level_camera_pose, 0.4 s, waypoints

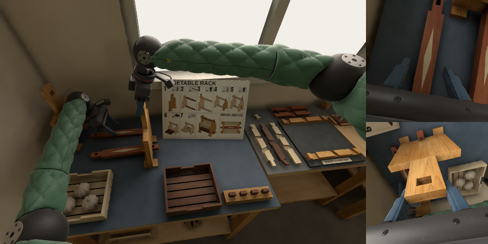R -151 419 478, -27 96 -4, 14 0 -99, 60. L -331 657 582, 50 86 5, 12 -1 -99, 62. Camera 711, 2 72 69, 100 -2 0
R462605370473596496514500401060 L417664396550586505512499401062

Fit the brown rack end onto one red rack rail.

R462605370473596496514500401049 L422673396549587507513500401062
